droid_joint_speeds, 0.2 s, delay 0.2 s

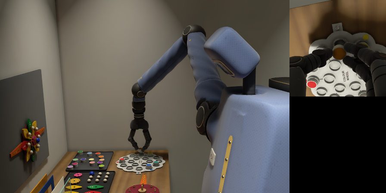R joints 14 129 -62 107 -38 24 -62, 287 -899 58, 1 -1 -100, -90 43 -1, 20, tips 0 -21 176, 15 21 178, -15 22 178. Torso joints 573. Base. Camera 523 941 707, -15 -97 -18, -99 15 -4

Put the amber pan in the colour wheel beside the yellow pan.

[0.00, 0.00, 0.00, 0.00, 0.00, 0.00, 0.00, 0.97, 0.000, 0.000, 0.000, 0.000, 0.000, 0.000, 0.000, 0.000, 0.000, 0.000, 0.000, 0.000, 0.00]
